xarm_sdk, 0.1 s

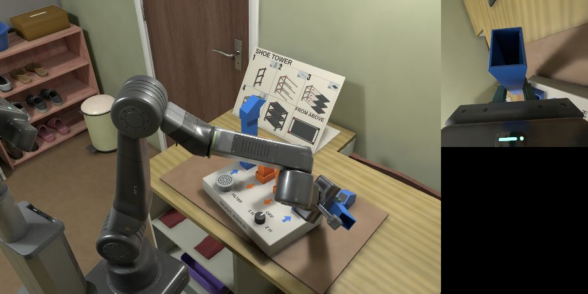R 373 -472 183, 66 -25 -71, -64 31 -70, 30. Base. Camera -361 -626 956, 65 44 -62, 53 -85 -5
arm.set_servo_cartesian([373.4, -472.0, 183.1, -135.2, 2.7, -113.2])
arm.set_gripper_position(230)
base.move(0.0, 0.0, 0.0)

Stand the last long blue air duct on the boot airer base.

arm.set_servo_cartesian([380.1, -459.3, 207.5, -137.4, -13.6, -96.9])
arm.set_gripper_position(0)
